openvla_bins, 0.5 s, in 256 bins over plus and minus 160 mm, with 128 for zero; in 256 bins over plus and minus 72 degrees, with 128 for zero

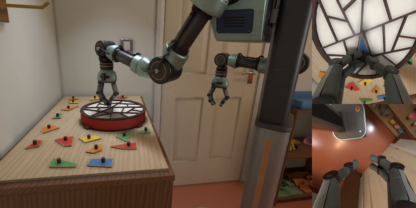R 336 -5 1123, -4 96 29, -79 -21 58, 25, tips 0 -22 146, 12 21 146, -12 21 146. L -225 -16 957, -3 96 29, 97 10 -23, 3, tips 0 10 145, 12 -12 146, -12 -8 145. Base. Camera 382, 3 -96 -29

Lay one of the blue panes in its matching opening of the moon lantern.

128 128 128 128 128 128 51 128 128 128 128 128 128 128 128 128 128 133 129 128 129 128 0 128 128 128 128 128 128 128 128 128 128 128 128
